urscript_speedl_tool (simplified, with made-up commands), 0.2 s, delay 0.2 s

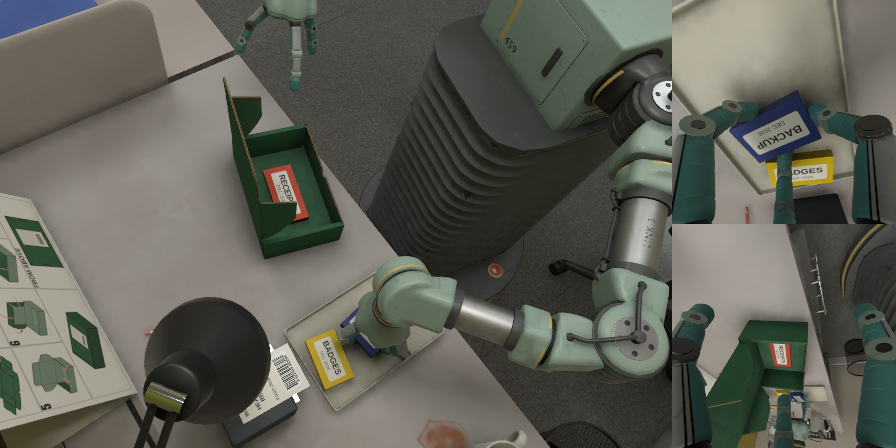R -4 741 703, -7 95 -29, 97 0 -24, 142, tips 0 -82 146, 71 41 147, -71 41 147. L 179 884 222, 0 100 0, 70 0 -71, 59, tips 0 36 146, 33 -19 146, -34 -19 146. Base. Camera 1660, 12 89 44, 99 -13 0

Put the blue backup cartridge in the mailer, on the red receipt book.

right: speedl(in_tool([0.000, 0.000, 0.000, 0.00, 0.00, 0.00]), a=5)
right: rq_move(0)
right: set_thumb([0.000, 0.000, 0.000])
right: set_index([0.000, 0.000, 0.000])
right: set_middle([0.000, 0.000, 0.000])
left: speedl(in_tool([0.001, 0.000, -0.005, 0.00, 0.00, 0.00]), a=5)
left: rq_move(176)
left: set_thumb([0.000, 0.000, 0.000])
left: set_index([0.000, 0.000, 0.000])
left: set_middle([0.000, 0.000, 0.000])
set_base([0.000, 0.000, 0.00])
